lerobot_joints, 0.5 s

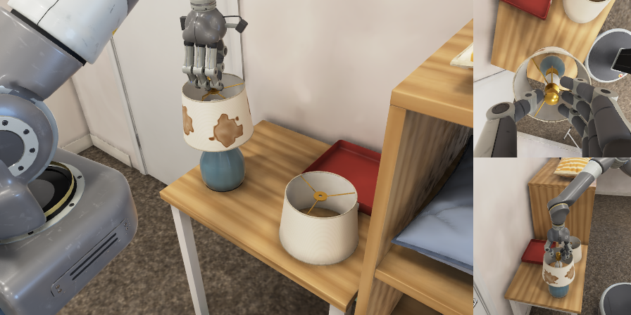R joints 18 54 50 87 -65 71 -165, 660 150 337, 0 0 -100, -99 -16 0, 34, tips 0 -29 176, 30 22 177, 0 29 178, -30 24 177. Torso joints 908. Camera -105 -438 786, 66 46 -59, 53 -85 -7
{"j1.pos": 18.3, "j2.pos": 53.8, "j3.pos": 50.1, "j4.pos": 87.3, "j5.pos": -64.9, "j6.pos": 71.1, "j7.pos": -165.5, "grip.pos": 22, "thumb_x.pos": 0.0, "thumb_y.pos": -28.8, "thumb_z.pos": 176.4, "index_x.pos": 30.3, "index_y.pos": 22.5, "index_z.pos": 177.0, "middle_x.pos": 0.0, "middle_y.pos": 28.7, "middle_z.pos": 178.5, "ring_x.pos": -30.3, "ring_y.pos": 23.7, "ring_z.pos": 177.4, "t1.pos": 907.5}

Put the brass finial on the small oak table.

{"j1.pos": 17.4, "j2.pos": 53.0, "j3.pos": 48.6, "j4.pos": 87.3, "j5.pos": -63.3, "j6.pos": 70.4, "j7.pos": -155.2, "grip.pos": 24, "thumb_x.pos": 0.0, "thumb_y.pos": -31.4, "thumb_z.pos": 176.3, "index_x.pos": 30.3, "index_y.pos": 27.1, "index_z.pos": 177.6, "middle_x.pos": 0.0, "middle_y.pos": 29.3, "middle_z.pos": 178.4, "ring_x.pos": -30.3, "ring_y.pos": 27.5, "ring_z.pos": 178.1, "t1.pos": 907.6}
